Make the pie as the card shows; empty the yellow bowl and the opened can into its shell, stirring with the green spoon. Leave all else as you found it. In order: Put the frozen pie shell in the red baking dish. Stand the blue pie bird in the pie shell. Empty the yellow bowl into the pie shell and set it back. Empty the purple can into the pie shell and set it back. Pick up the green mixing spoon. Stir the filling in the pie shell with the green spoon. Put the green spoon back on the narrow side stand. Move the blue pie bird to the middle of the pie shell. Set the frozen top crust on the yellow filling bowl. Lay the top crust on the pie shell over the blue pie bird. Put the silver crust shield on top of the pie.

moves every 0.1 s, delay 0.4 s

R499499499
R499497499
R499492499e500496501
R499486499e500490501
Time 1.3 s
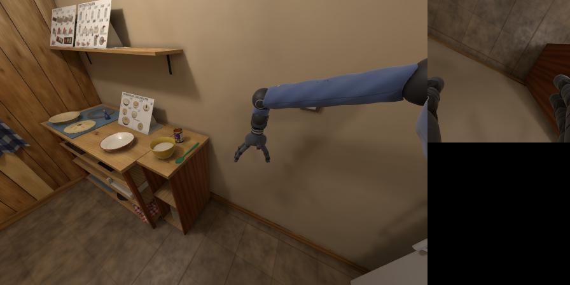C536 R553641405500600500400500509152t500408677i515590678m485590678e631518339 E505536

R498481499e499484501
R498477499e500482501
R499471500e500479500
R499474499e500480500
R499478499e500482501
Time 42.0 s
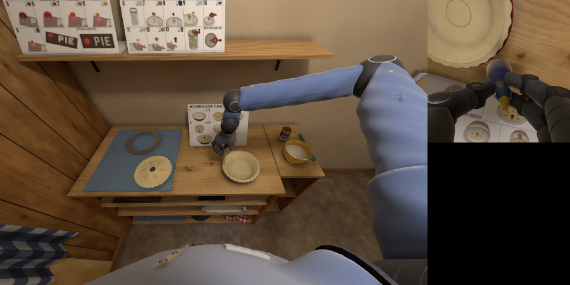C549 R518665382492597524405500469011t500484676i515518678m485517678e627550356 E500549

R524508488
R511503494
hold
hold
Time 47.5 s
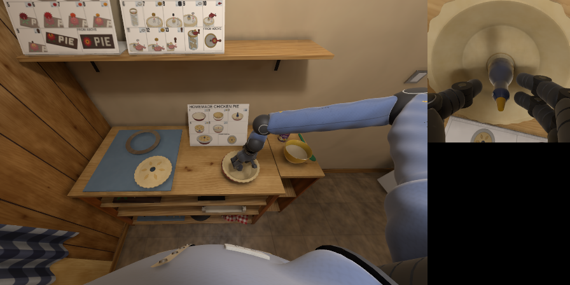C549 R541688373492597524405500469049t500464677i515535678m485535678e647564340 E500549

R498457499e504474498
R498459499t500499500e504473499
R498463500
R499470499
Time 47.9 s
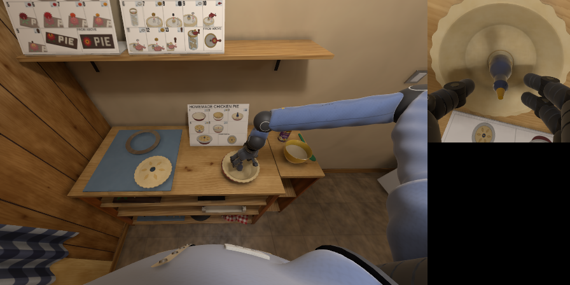C549 R541678373492597524405500469070t500453677i515546678m485546678e648559340 E500549

R499482500
R499494499
hold
hold
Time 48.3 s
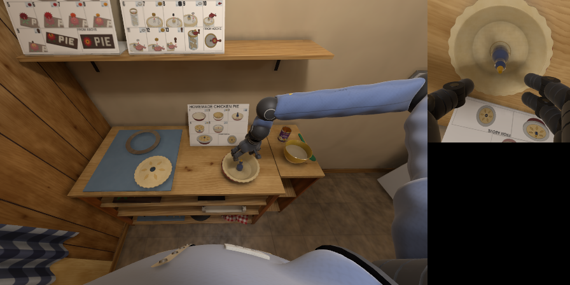C549 R541663373492597524405500469071t500452677i515546678m485546678e650549339 E500549

Rt500499500i500502500m500501500
Rt500487501i500514501m500514501
Rt500462498i500537498m500537498
Rt500442487i500558489m500555491
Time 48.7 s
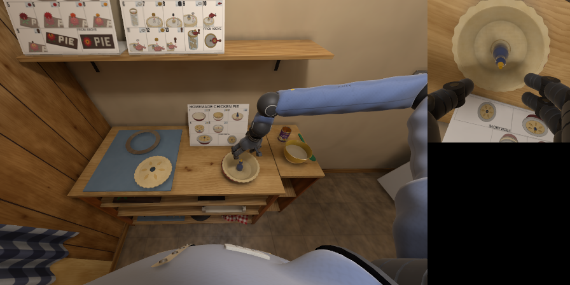C549 R541662373492597524405500469071t500452677i515546678m485546678e649548339 E500549

Rt500445480i500557482m500554484
Ri500537483m500538483
Rt500484490i500518489m500520488
Rt500493495
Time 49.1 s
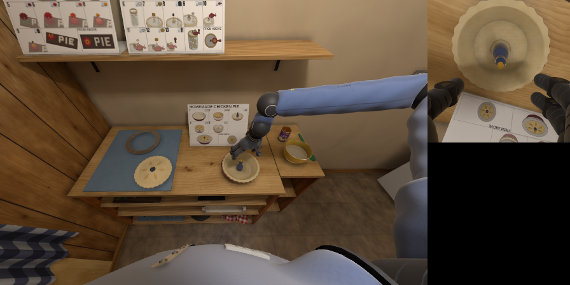C549 R541662373492597524405500469140t500417675i515580677m485580677e649548340 E500549

hold
R500498499t500511509i500487509m500487508
R508496499
R518492499m500489507
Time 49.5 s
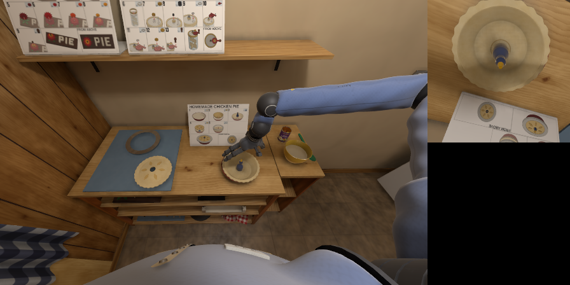C549 R541662373492597524405500469152t500382659i515618660m485617661e649548339 E500549

R534487498e535494465
R546484498501500501500e543492454
R549486497504499502500e548491443
R546490497506497503500e548500437
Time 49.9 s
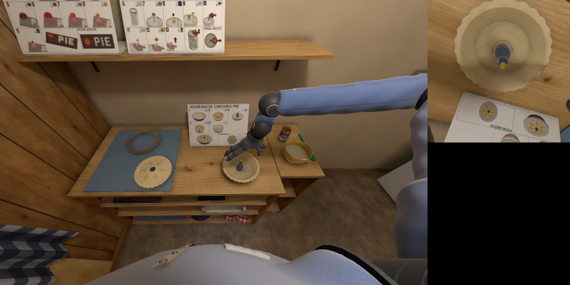C549 R545661373492597524405500469152t500392667i515607668m485606668e653548336 E500549

R543493498508497504500e547509431
R539495498509497506500e545513425
R535500497510496506500
R533498498511496506500
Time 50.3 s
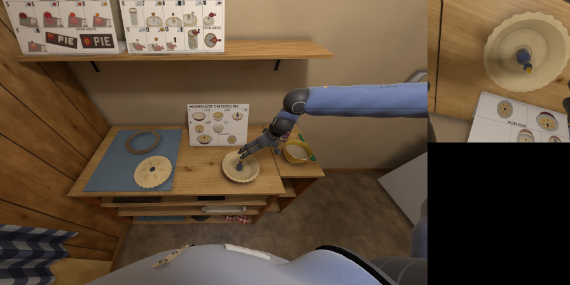C549 R564655373489595528406499467152t500393668i515605669m485605669e671544314 E500549

R534500497512496507500
R535500497513496508500
R537500497514495508500
R538500497514495507500
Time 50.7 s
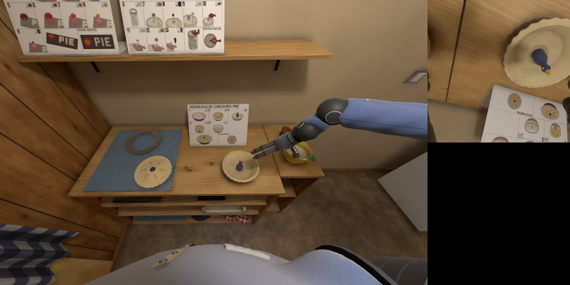C549 R580655373480589540408496462152t500393668i515605669m485605669e687550285 E500549

R543500497516495508500
R549501498518495510500
R556501497521495511500e500499430
R561502497523494511500e498499445
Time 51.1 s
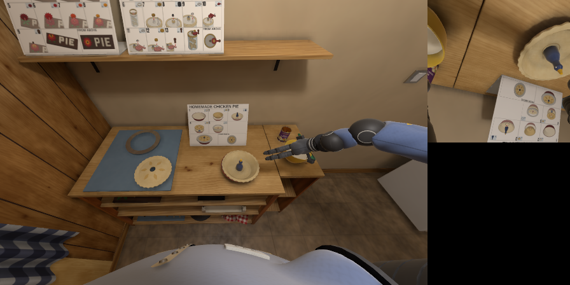C549 R595655373468578553411495455152t500393668i515605669m485605669e695554253 E500549

R562506498523495510500e498500467
R560515498519496509500e499501491
R553526498514497506500e501503512
R547537498508499503500e501506524
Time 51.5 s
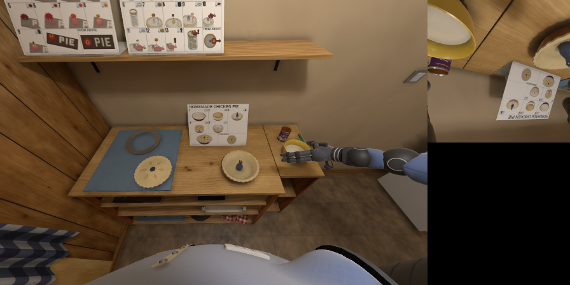C549 R617655374454556569416496446152t500393668i515605669m485605669e696554226 E500549

R541544498
R536543499502500501500
R529537498
R520526499
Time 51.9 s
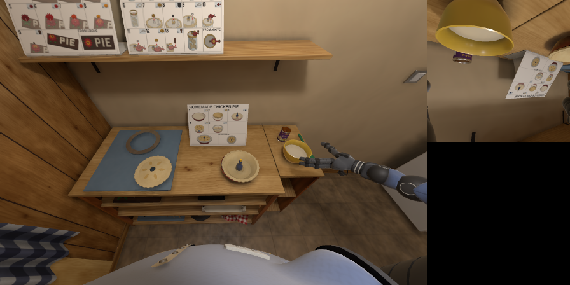C549 R641665374446538576418500442152t500393668i515605669m485605669e696555227 E500549

R511515499
R504505499
hold
hold
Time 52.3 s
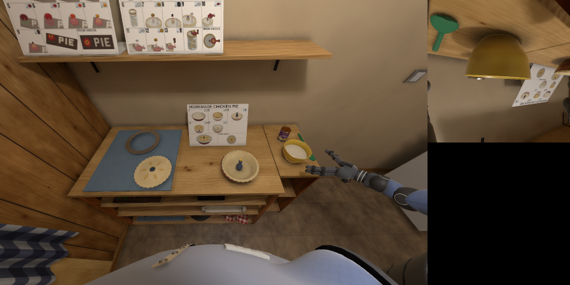C549 R653680373445536576419500441152t500393668i515605669m485605669e696558237 E500549

R498498499
hold
R498499500
R495501505
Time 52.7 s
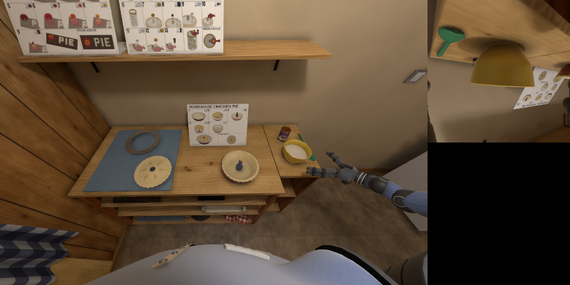C549 R655682373446536576419500442152t500393668i515605669m485605669e696559242 E500549

R490503510
R484507518e497511522
R478510524e496515528
R475513527e495518530
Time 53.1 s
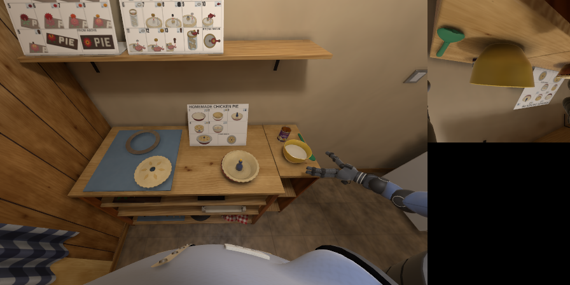C549 R655683374446536576418500442152t500393668i515605669m485605669e696559242 E500549

R476511527t500506504i500494504m500496503e494516532
R481510522t500507504i500493504
R484506519m500495504
R487507514t500501501i500498501m500499500
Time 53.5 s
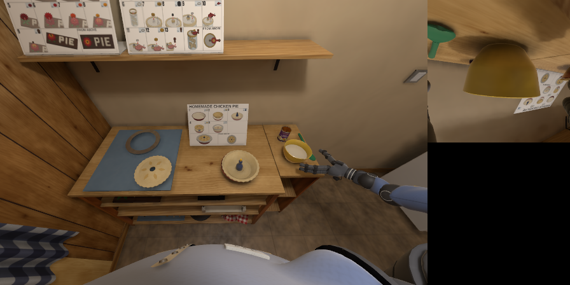C549 R648687382446536576419500442152t500393668i515605669m485605669e695563250 E500549

R489505513t500502501i500498501m500498500
R491503511t500501501i500499501m500498502
R493501507t500502501i500498501m500498502
R496500503t500505502i500496502m500495503
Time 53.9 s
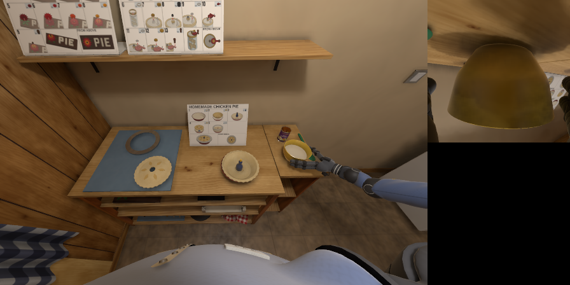C549 R640692392446536576419500442152t500400671i515599673m485600672e692569262 E500549

Rt500499500i500501500m500499501
Rt500498499i500501499m500499500
Ri500502499
R499498500t500504503i500495503m500498501
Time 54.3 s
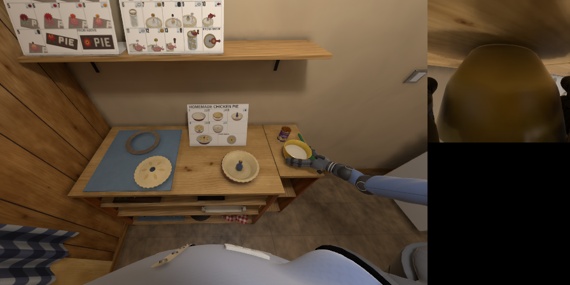C549 R637694396446536576419500442152t500402673i515597674m485599673e691571265 E500549

Rt500512505i500490505m500501500
Rt500513504i500489504
Rt500511502i500489502
Rt500503500i500487500m500499500
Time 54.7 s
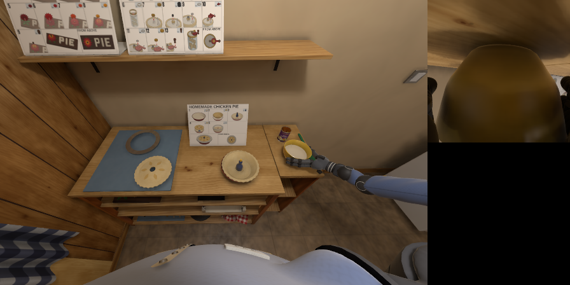C549 R637694396446536576418500442152t500401673i515597674m485598673e691571266 E500549

Rt500498500i500488500
Rt500498500i500501500
Rt500507500
Rt500510500
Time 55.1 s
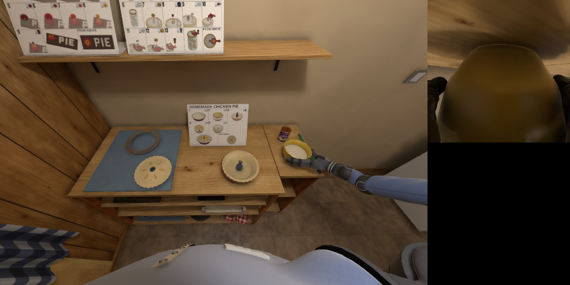C549 R637694396446536576419500442152t500415677i515584678m485600673e691571266 E500549

Rt500510500m500501500
Rt500502500i500498501m500501500
Rt500503502i500492502m500494502
Rt500514505i500483504m500485506
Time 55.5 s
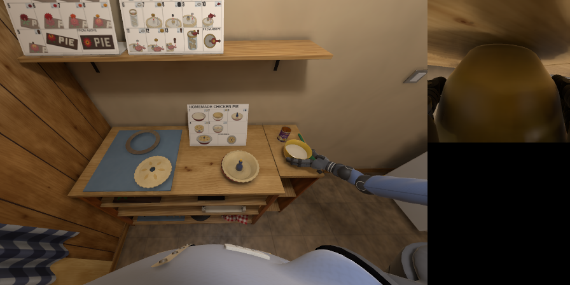C549 R637694396446536576418500442152t500417677i515584678m485599673e691571266 E500549

Rt500526505i500477504m500479508
Rt500526504m500485505
Rt500529502i500476503m500485506
Ri500476503
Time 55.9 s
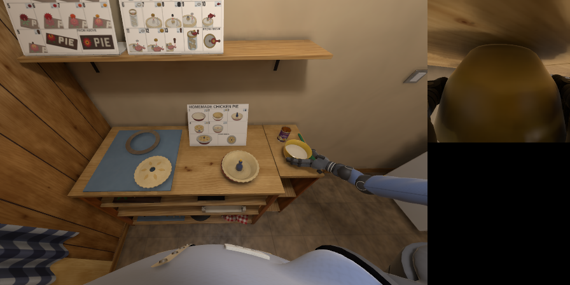C549 R637694396446536576418500442146t500419678i515582679m485595675e691571265 E500549

Rt500529502m500487505
Rt500528503
hold
hold
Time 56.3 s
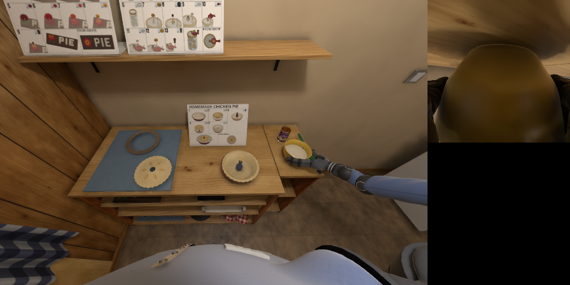C549 R638694396446536576418500442143t500421678i515581679m485592676e691571265 E500549

R499496499
R498493499
R497489500
R494485500500499500500
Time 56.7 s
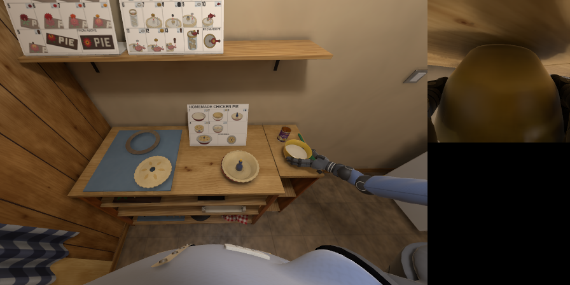C549 R637694396446536576418500442143t500420678i515580678m485591676e691571266 E500549

R489483500500498500500
R483481499500496500500
R477481500500494500500
R473482502500493500500t500529503i500475504m500488505
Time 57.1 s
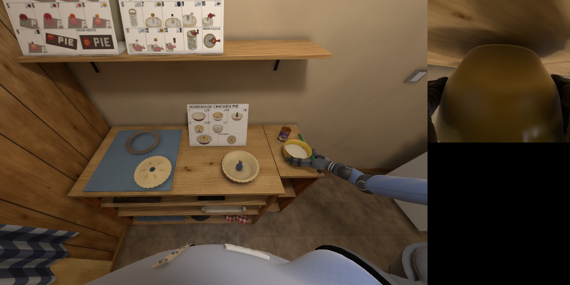C549 R637692396446536576418500442143t500421678i515581678m485591676e691570264 E500549

R465486502500492500500
R460487503500491500500e496500517
R457488503500490501500
R456489503500490500500
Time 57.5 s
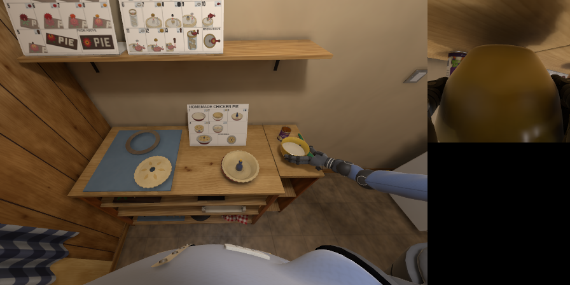C549 R627685396440537572423500436143t500421678i515581678m485591676e692568263 E500549

R456490502500489500500
R456488503500489501500
R456489503500490501500m500489505
R456490502500490500500e491502527
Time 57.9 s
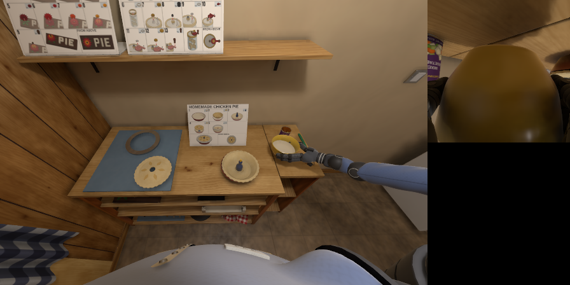C549 R610682397432537563432500426143t500421678i515581678m485592676e691567269 E500549

R456490502501490500500
R458489503501490500500
R462490501502491500500
R466489501505492499500
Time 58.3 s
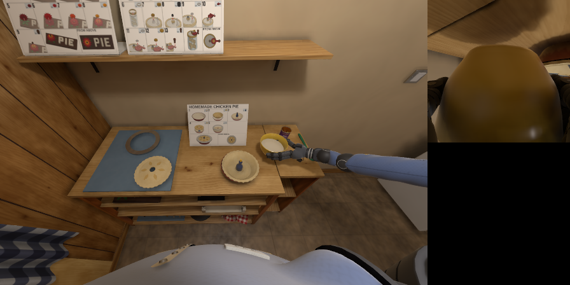C549 R591679398423537552444500417144t500421678i515581678m485593676e688568278 E500549

R473491498507494497500
R478491497509495496500e496499510
R485492495510497496500i500474504m500489504e498499505
R490492496510498496500e499500502
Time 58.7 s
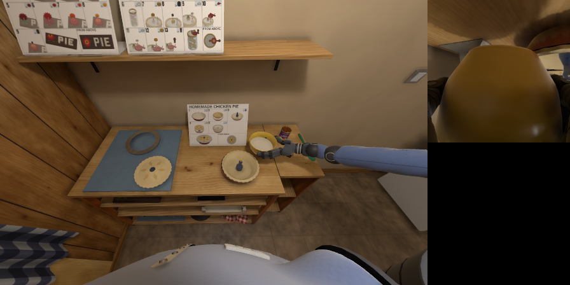C549 R575676399417536542456504410144t500421678i515581678m485593676e685569287 E500549

R496494495509499497500e500501499
R497494496508500497500e500503498
R498496496506500498500e501502497
R499496497504500499500
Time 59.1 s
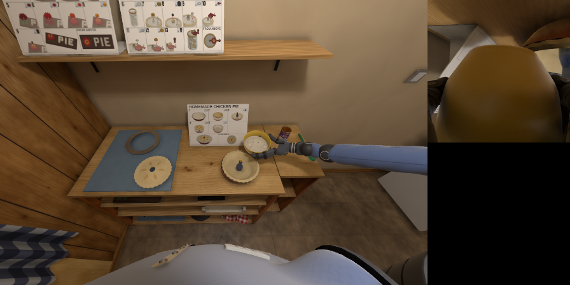C549 R568674398417536543461519410143t500421678i515581678m485593676e684568289 E500549

R499496498502500500500
R499496499
Rt500529503i500473504m500491504
hold
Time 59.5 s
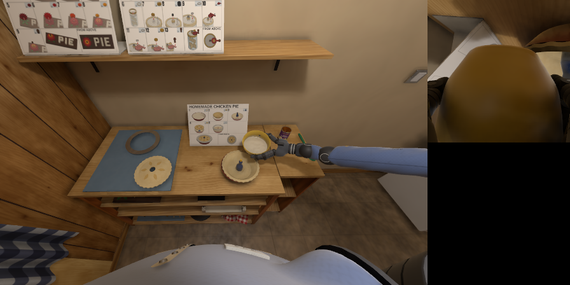C549 R568674397418534546462529412143t500421678i515581678m485593676e684568288 E500549

hold
hold
hold
hold
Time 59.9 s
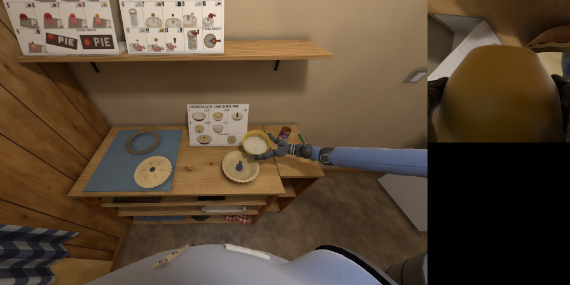C549 R568674397418534546462529412144t500421678i515581678m485593676e684568288 E500549

hold
R499496498504500498500
R499496498508500497500
R499495498512500495500i500471504m500491503
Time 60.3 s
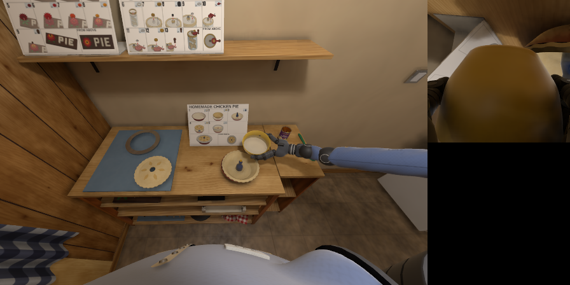C549 R568674397418534546462529412144t500421678i515581678m485593676e684568288 E500549

R499495498515500494500
R499494498516500494500
R499494497514501495500
R498492497512501495500
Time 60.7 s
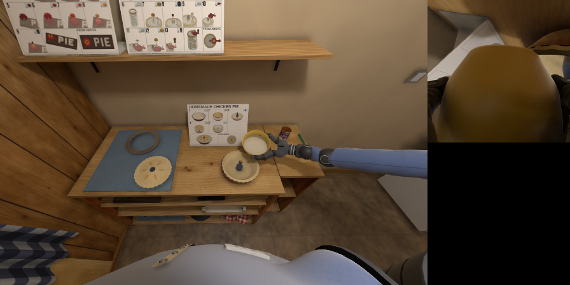C549 R568673397420533550464540416143t500421678i515581678m485593676e685569287 E500549

R498491497511500496500
R498490497511500496500i500469504e500500500
R498491496511500496500t500526502i500474504m500480507
R497491496511500496500
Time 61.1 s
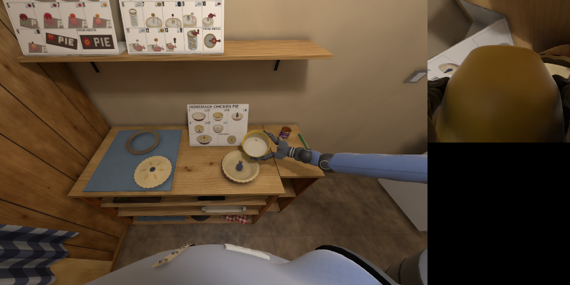C549 R567672397423529557468560426143t500422678i515582678m485594675e685570285 E500549

R498492495511500496500t500528501i500472503m500478508
R498492494511500496500
R498493494511500496500
R497493494511500496500t500529502i500472504m500478508
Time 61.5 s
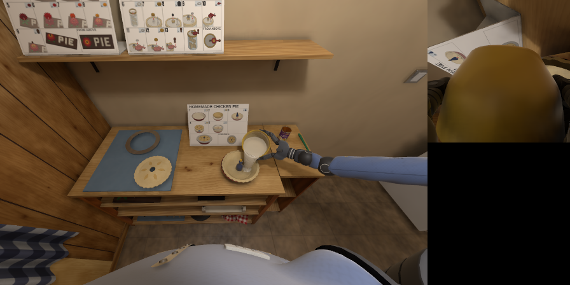C549 R567669396425525561473573437143t500423678i515583678m485593675e685570285 E500549

R496493494511500496500e501510493
R496494494511500496500e501512492
R497496493511500496500e499510497
R497495493512500496500
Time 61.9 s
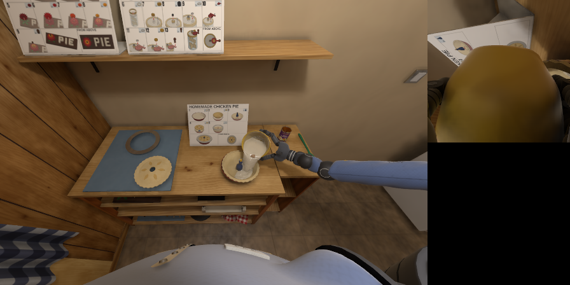C549 R566667395426520564478584450142t500422677i515582677m485592676e686572284 E500549

R496496493511500495500
R496496493511500495500
R496496492512500496500
R496498491512500496500
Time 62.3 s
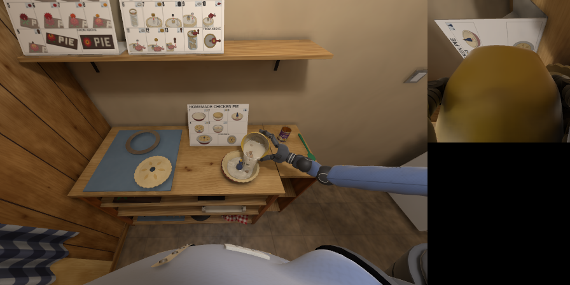C549 R565665392427513567484592465143t500422677i515582677m485592676e686576282 E500549

R496498491512501495500
R495498491512500495500
R494498490513500495500
R494497490513500495500
